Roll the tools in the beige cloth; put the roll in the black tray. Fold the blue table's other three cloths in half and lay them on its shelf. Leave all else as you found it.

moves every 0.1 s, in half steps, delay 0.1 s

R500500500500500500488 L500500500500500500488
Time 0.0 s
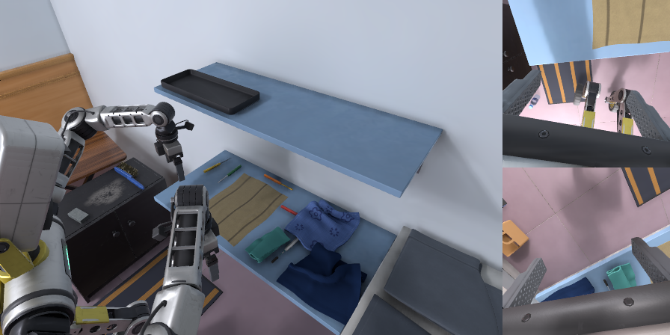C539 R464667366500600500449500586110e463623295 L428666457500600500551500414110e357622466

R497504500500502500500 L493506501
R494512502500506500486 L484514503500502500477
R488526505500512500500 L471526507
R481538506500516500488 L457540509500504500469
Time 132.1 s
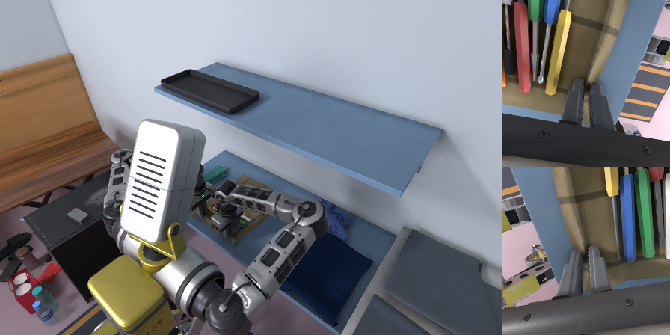C539 R472718427494600505565500576010e532649384 L447718450505600496435501424010e376671476

L500504500
R501506501500500500504 L500504500499500499504
R501506501500500500497 L500504500499500499497
R500506500499500499497 L500504500500500500497
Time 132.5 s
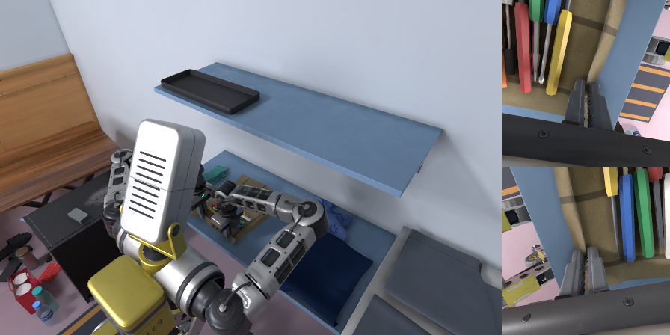C539 R472718427494600505565500576004e532649384 L447718450506600495435500424003e376671476

L500506500
hold
hold
hold
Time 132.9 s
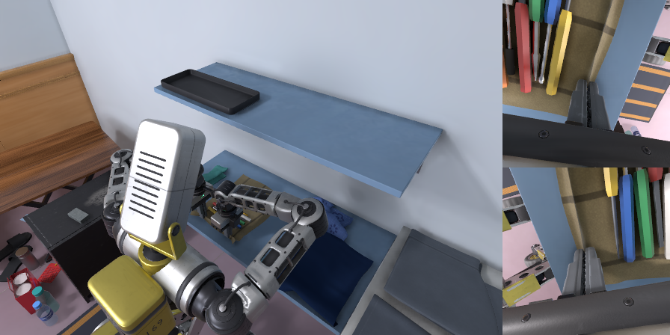C539 R472718427495600504565500576002e532649384 L447718450506600496435500424002e376671476

L500504500
hold
hold
L500506500
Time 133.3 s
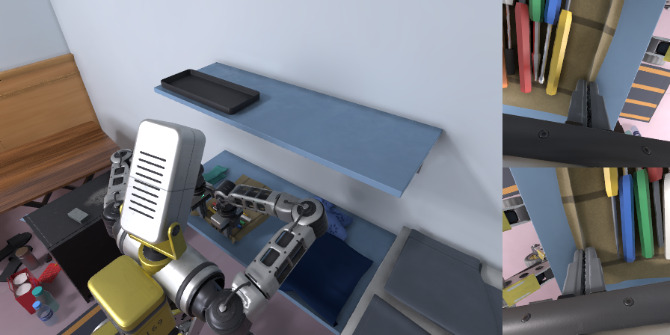C539 R472718427495600504565500576002e532649384 L447718450505600496435500424002e376671476

hold
hold
L500504500
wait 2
L500506500
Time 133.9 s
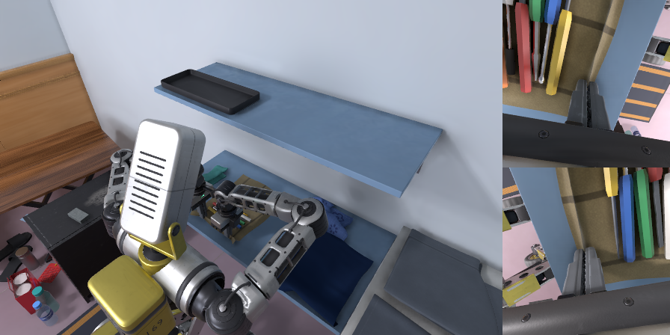C539 R472718427495600504565500576002e532649384 L447718450505600496435500424002e376671476

hold
hold
L500504500
hold
hold
L500506500
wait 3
R500508500 L500504500
hold
R500506500
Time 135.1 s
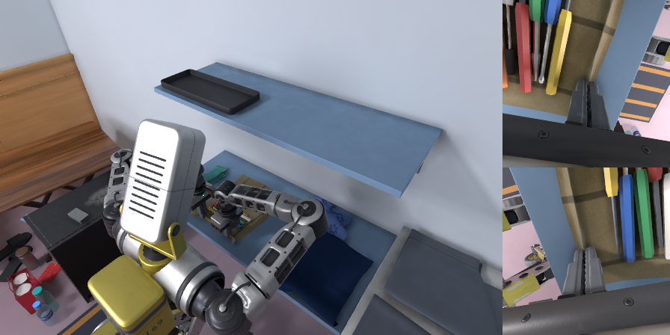C539 R472718427495600504565500576002e532649384 L447718450505600496435500424002e376671476

L500506500
hold
hold
L500504500
hold
hold
L500506500
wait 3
L500504500
hold
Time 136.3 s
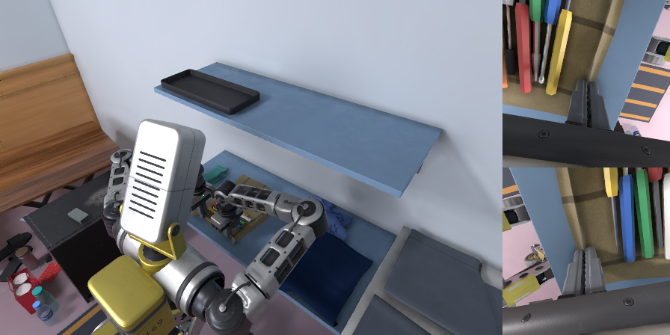C539 R472718427495600504565500576002e532649384 L447718450505600496435500424002e376671476

hold
L500506500
hold
hold
L500504500
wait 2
L500506500
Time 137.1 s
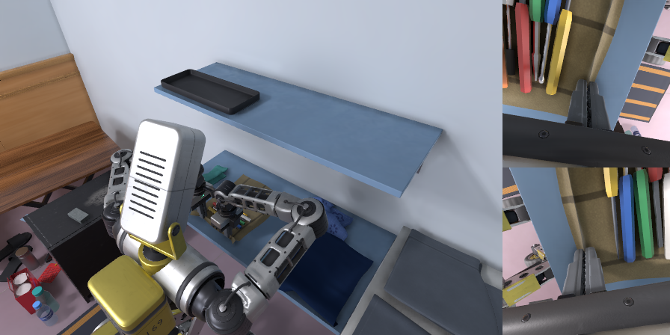C539 R472718427495600504565500576002e532649384 L447718450505600496435500424002e376671476

hold
hold
L500504500
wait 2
L500506500
hold
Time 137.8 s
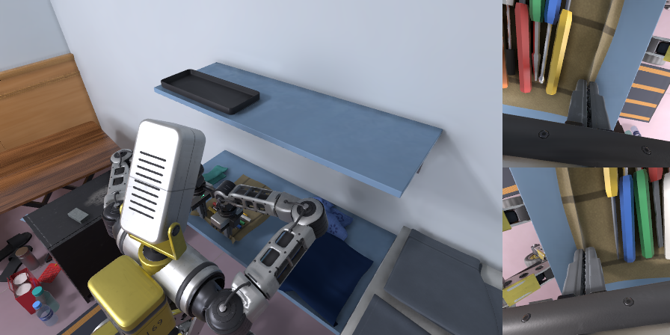C539 R472718427495600504565500576002e532649384 L447718450505600496435500424002e376671476

hold
hold
L500504500
hold
hold
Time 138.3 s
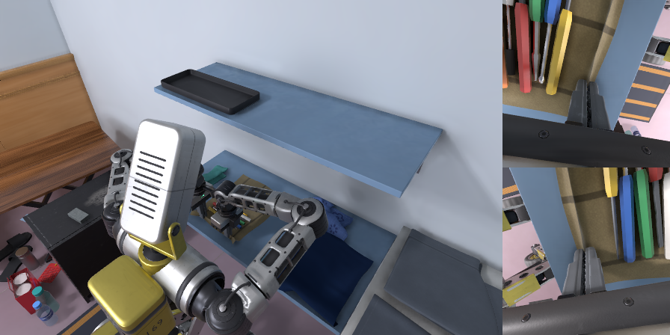C539 R472718427495600504565500576002e532649384 L447718450505600496435500424002e376671476

hold
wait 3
R501500501 L500498500
R504494502 L501492501
R504482504501500501500 L504482504500502500500
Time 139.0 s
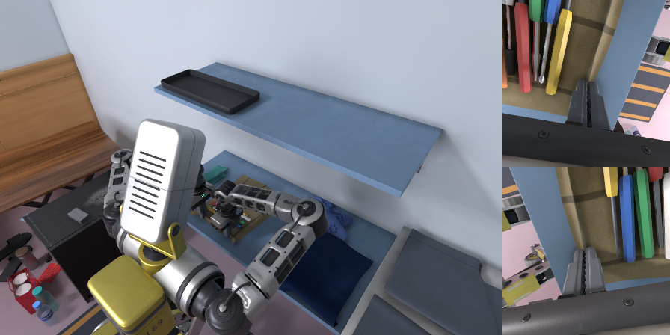C539 R472718427495600504565500576002e532649384 L447718450505600495435500424002e376671476

R505476506 L505476506
R507478507 L507478507
R509482510 L508482509
R512484513 L511484512
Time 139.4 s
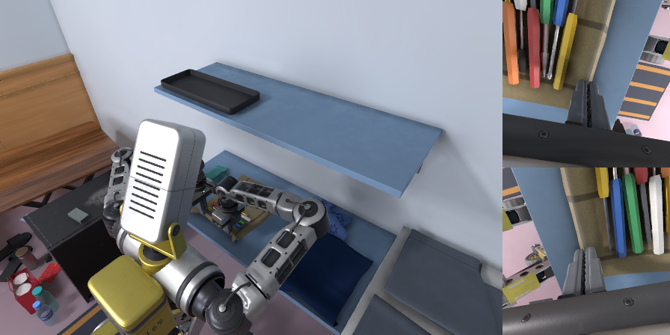C539 R473714429494600505565500576002e533647383 L448714451505600495435500424002e377669476

R515486516 L513486515
R516490518 L517490519
R517492519 L519492521
R517496519 L517496519
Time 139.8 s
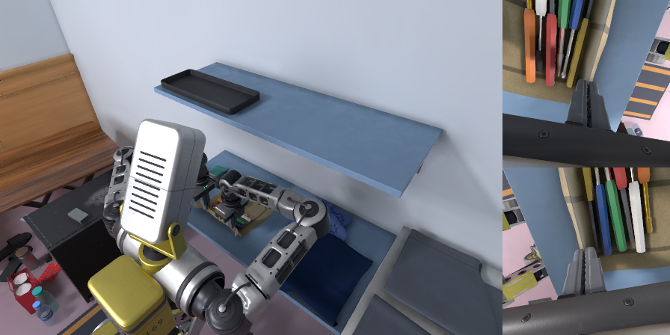C539 R476711432494600505565500576002e533647382 L451711455505600495435500424002e380668477

R517498519 L517498519
R517500519 L517500519
R517502519 L517502519
R517502519 L516502521
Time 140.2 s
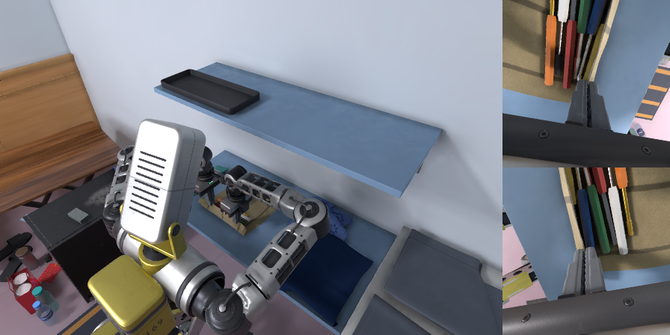C539 R480710437494600505565500576002e533648383 L455710459505600495434500424002e383668478

R517502519 L516502521
R516504518 L517502519
R516504518 L517502519
R517502519 L516502518
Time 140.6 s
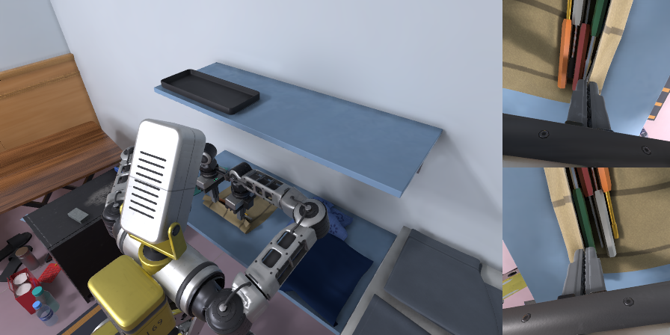C539 R484710441494600505565500576002e533649383 L458710464505600495435500424002e386669478

R517502519 L516502518
R517502519 L517502519
R519502521 L519504521
R519502521 L519504521e514496504
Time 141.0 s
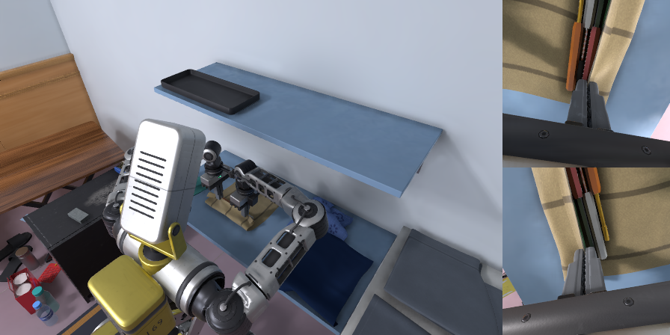C539 R487711445494600505565500576002e533650384 L462710468505600495435500424002e389669478

R517504519 L517502519e513496502
R515502516 L516502518e513498502
R512502516 L512502516
R509502513 L508500512
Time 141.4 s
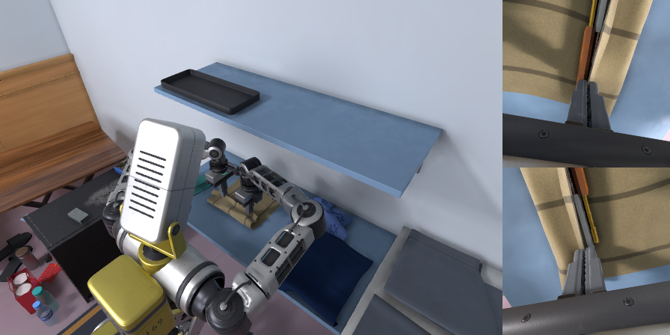C539 R491711450494600504565500576002e532652386 L466711472505600495435500424002e392669479

R507502507 L507500507
hold
hold
hold
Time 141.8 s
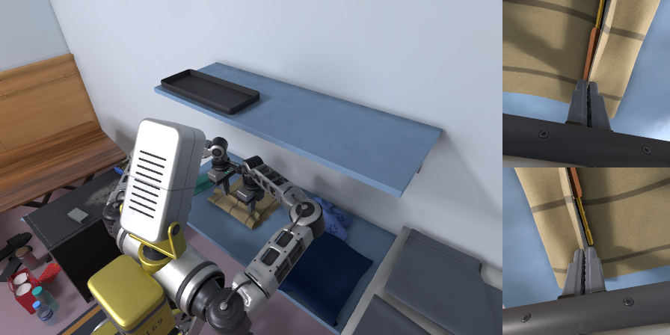C539 R493712451494600505565500576002e531652386 L467711474505600495434500424002e393668479

R501500501 L500502500
R504500504 L504502504
R508500509 L508502509
R510500515 L510502515
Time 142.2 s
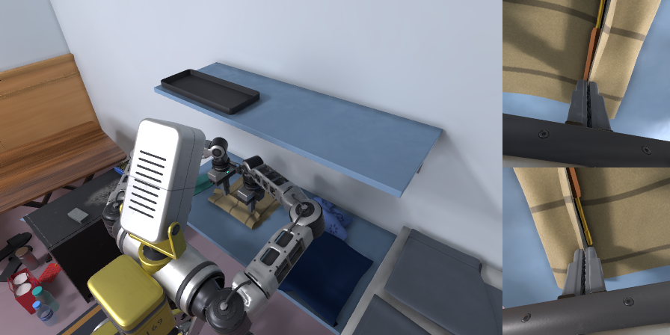C539 R493712452494600505565500576002e531652386 L468711474505600495435500424002e394669479

R513502518 L514504519
R513504518 L516504518
R515504516 L515506516
R513506515 L512508516
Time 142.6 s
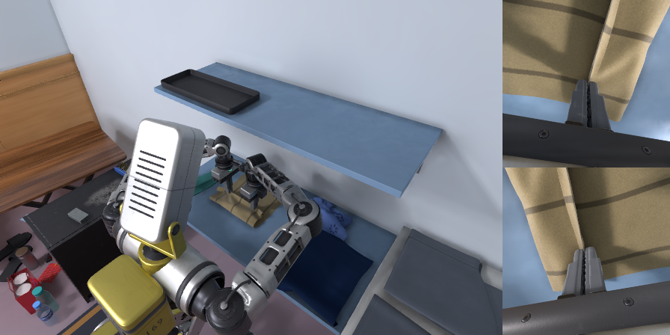C539 R496712455494600505565500576002e530653388 L471712478505600495434500424002e397669479

R512510513 L512510513
R509510510 L509508510
R507508507 L507506507
R504504504 L504504504
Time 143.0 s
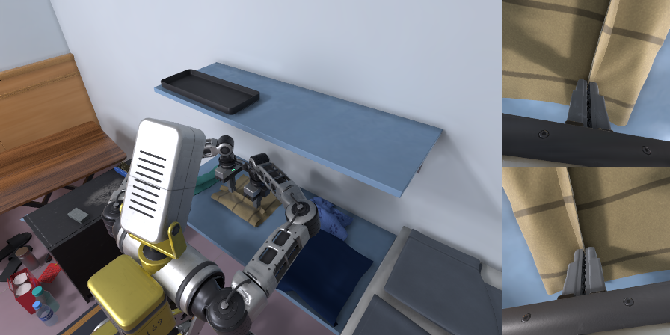C539 R498714458494600505565500576002e529655389 L473714481505600495435500424002e399670479

hold
hold
hold
hold
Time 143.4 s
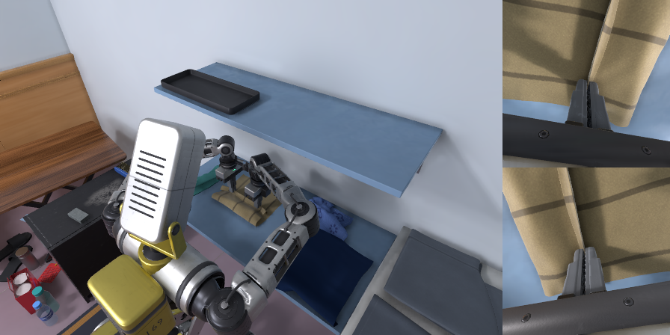C539 R499714459494600505565500576002e529655389 L474715482505600495435500424002e400670479

hold
hold
R499500499 L499500499
R496500496 L496500496500498500500
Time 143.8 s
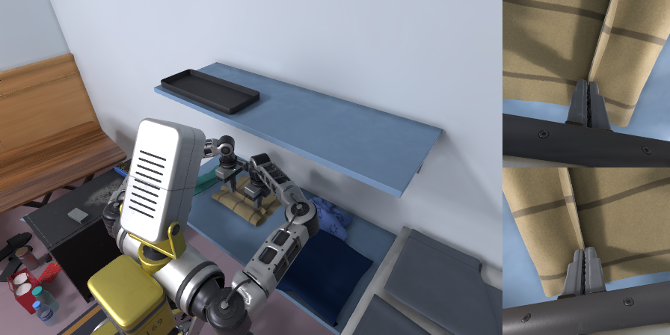C539 R499714459494600505565500576002e529655389 L474715482505600495435500424002e400670479

R493500493 L493498493
R493500493 L492498491
R493500493 L493500493
R492500491 L493500493
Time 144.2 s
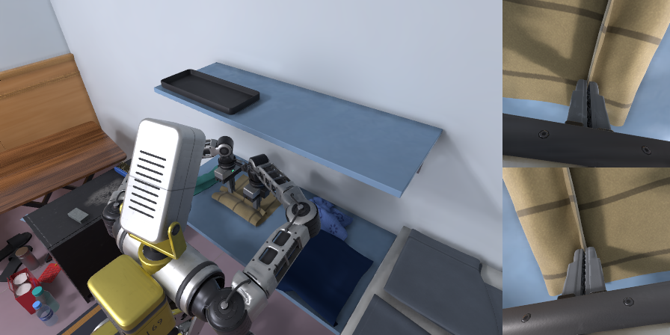C539 R498714458494600505565500576002e529655389 L472714480505600496435500424002e398670479

R492500491 L494500490
R492500491 L494500490
R493500493 L492500491
R493500493 L492500494
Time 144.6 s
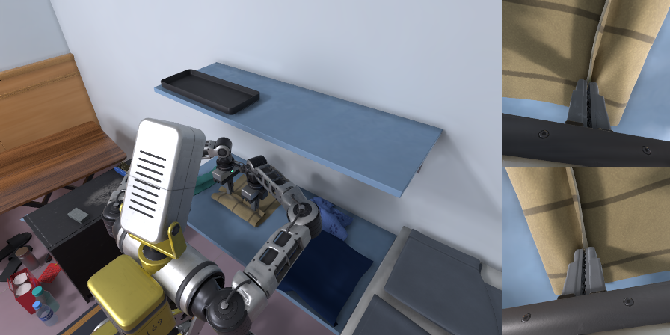C539 R496714456494600505565500576002e530655388 L471714478505600496435500424002e397670479

R492500491 L493500493
R492498491 L494500490
R492498491 L492500491
R492500491 L492500491
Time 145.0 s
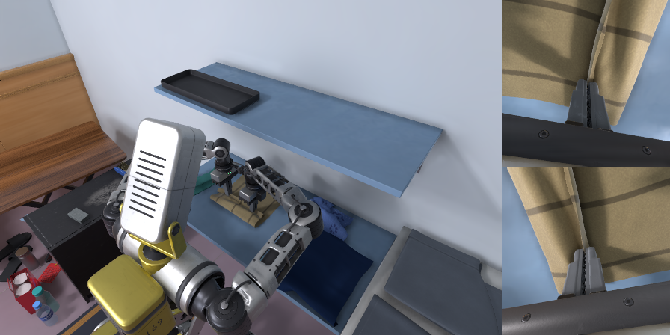C539 R494714454494600505565500576002e531654387 L469714476505600496435500424002e395670479

R493500493 L492500491
R493500493 L492500491
R492500491 L492500491
R492500491 L493500493
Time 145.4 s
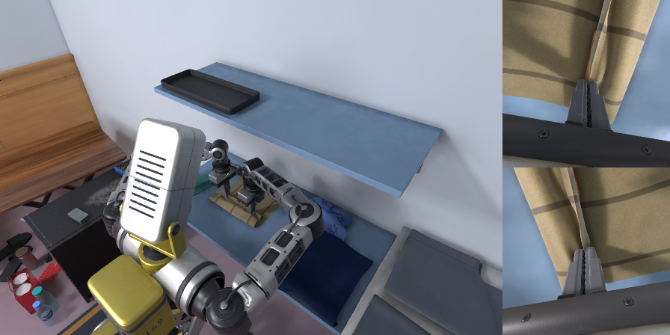C539 R493714452494600505565500576002e531654387 L468714474505600496435500424002e393670479

R492500491 L493502493
R493500493 L492502491
R493500493 L492500491
R492500491 L492500491e490492501
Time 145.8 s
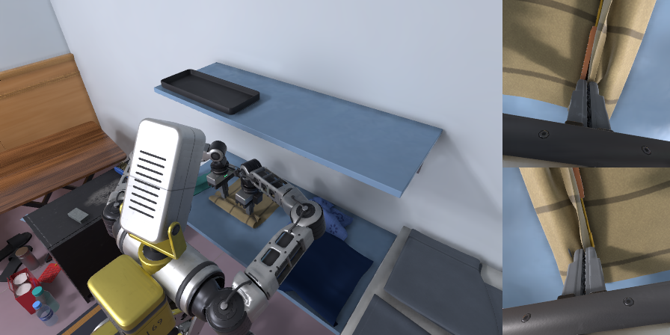C539 R491714450495600505565500576002e532653386 L466714473505600496435500424002e392670479

R492500491e499492499 L493500493
R492500491 L493498493
R492500491 L492500491
R495502491 L492502491
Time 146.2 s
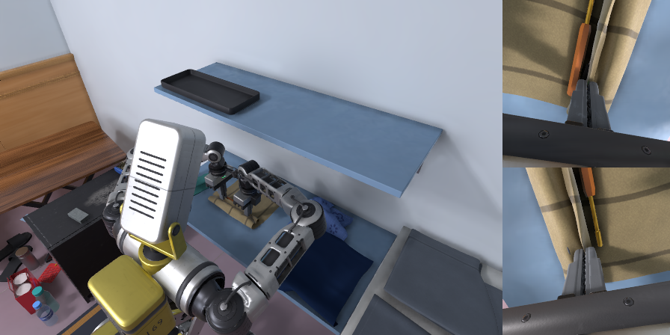C539 R489714448494600505565500576002e532652386 L464714471505600496435500424002e390669479

R493500493 L493500493
R492500491 L492500491
R492502491 L492500491
R492502491 L493500493
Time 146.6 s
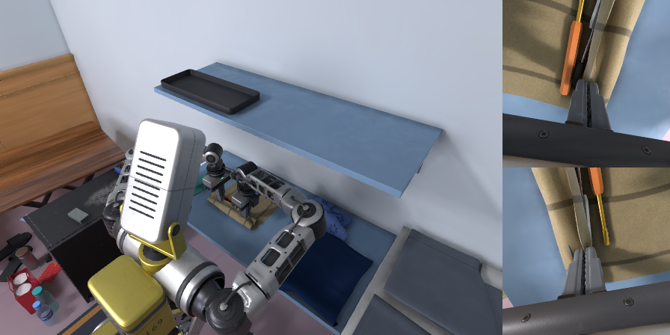C539 R488714446494600505565500576002e532651385 L463714469505600496435500424002e389669478

R494502490 L493500493
R495502491 L492500491
R493500493 L492500491
R495500494 L495500494
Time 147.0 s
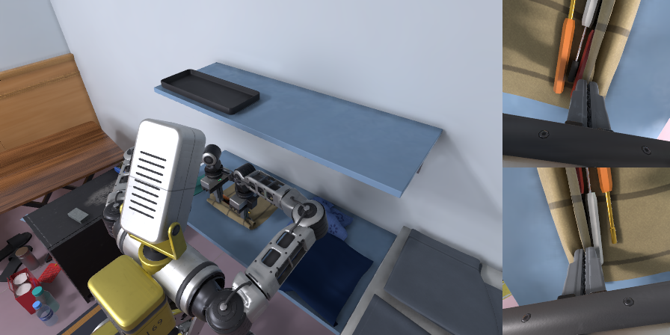C539 R486714444495600505565500576002e533651385 L461714467505600496435500424002e387669478

L497500497
R499500499
hold
hold
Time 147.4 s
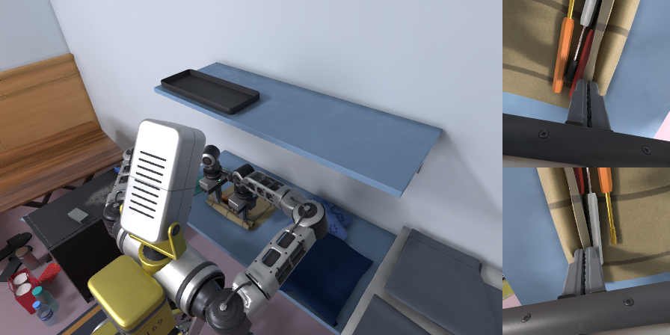C539 R485714443494600505565500576002e533651384 L460714466505600495435500424002e387669478

hold
hold
R500500500500500500516 L500500500500500500516
hold
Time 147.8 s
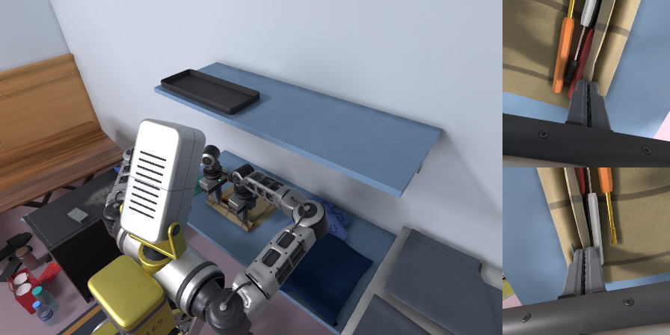C539 R485714443494600505565500576002e533651384 L460714466505600495435500424002e387669478

hold
hold
hold
hold
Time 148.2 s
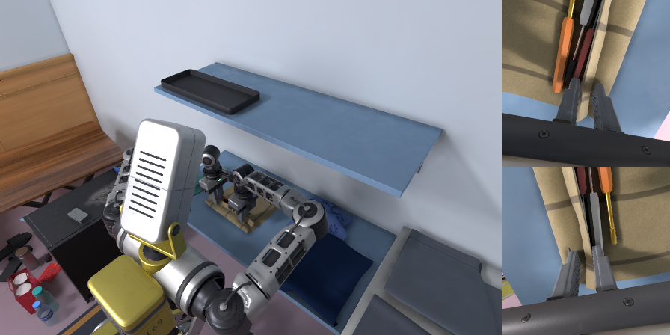C539 R485714443494600505565500576018e533651384 L460714466505600495435500424018e387669478

hold
hold
R503498503 L501496501
R504494504500500500503 L504494504500500500503
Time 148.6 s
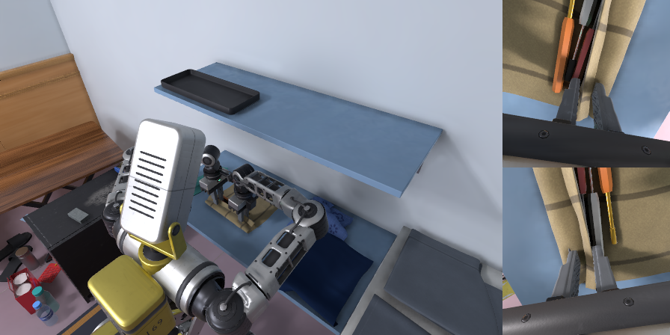C539 R485714443494600505565500576018e533651384 L460714466505600495435500424018e387669478

R507492507 L507492507
R508494509 L508492509
R509496510 L509494510
R511498512 L511498512
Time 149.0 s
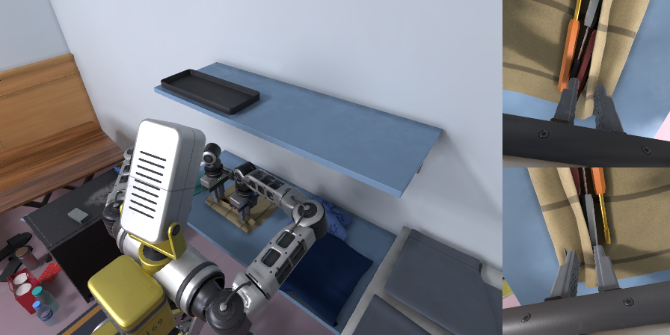C539 R487713445494600505565500576021e532651385 L462713467505600495435500424021e388669478

R510498515 L513498515
R512498516 L515500516
R516498518 L516498518
R519498521500500500503 L519498521501500499503
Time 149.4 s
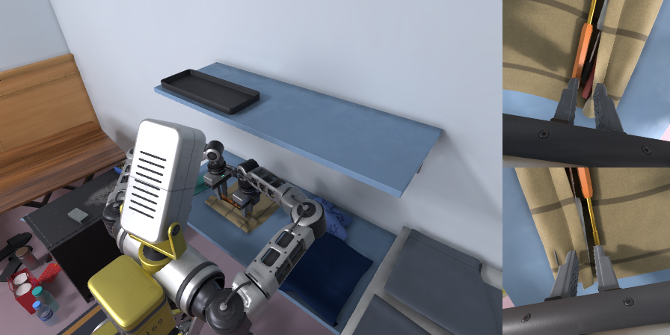C539 R489712448494600505565500576021e532651385 L464712471505600495435500424021e390669479

R524492524 L521490527
R529484527 L523484533500500500500
R536480529 L527482537
R542482532 L530482540
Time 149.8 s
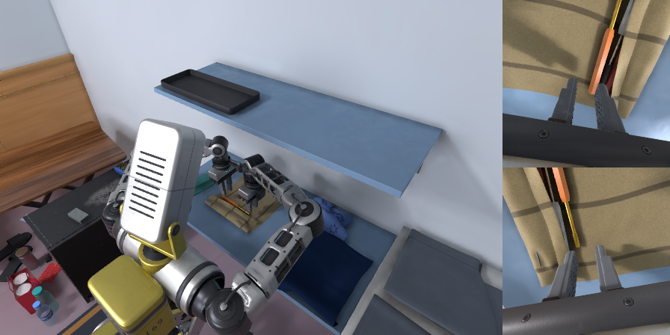C539 R495710453494600504565500576024e531652387 L469710476506600496435500424024e395668479

R540490534 L531488542
R542500535 L531498544
R546506537 L534508547
R549512537503500500500 L537512550503500500500
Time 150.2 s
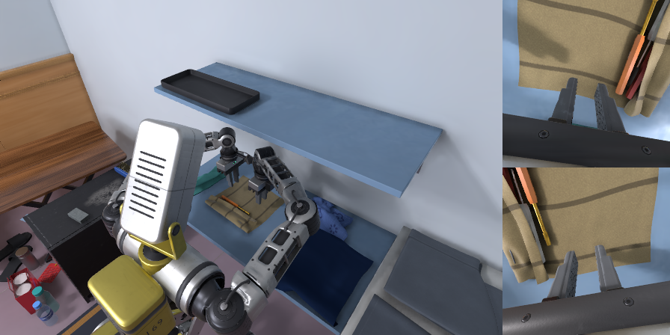C539 R504708461494600504565500576024e528653389 L476708486505600495435500424024e403667479

R547514536 L535514549
R543514534503500503500 L534514545501500501500
R532512528 L525512534501500501500
R523508517 L516508521
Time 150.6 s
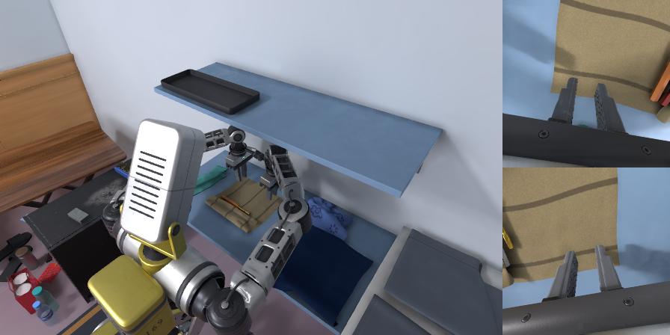C539 R514711469493600506565500576024e523657394 L484710497504600496435500424024e413667477

R509504508 L508504512
hold
R501500501
hold
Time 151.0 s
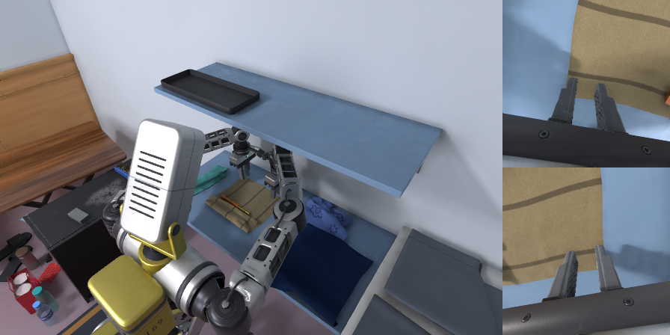C539 R517712471492600506565500576024e521659396 L486712500504600496435500424024e417667476

hold
R503508503 L505508503501500501500
R507516505 L511518506503502503500
R507522505499500499500 L509522508e514502495
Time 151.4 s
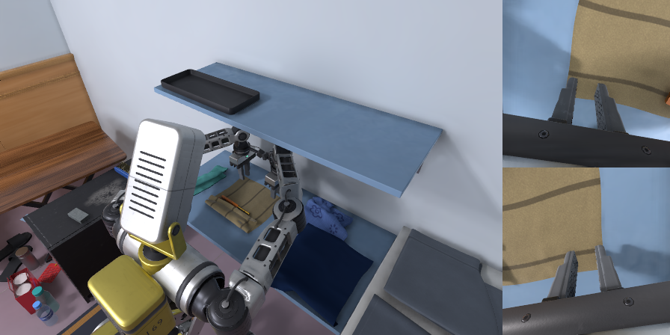C539 R517712471493600506565500576024e521659396 L486712500504600497435500424024e417667476

R503520503 L505522506e506498498
R500516503 L504518504e501502499
R501512501 L501514501e500506500
R500508500 L500508500e499506501
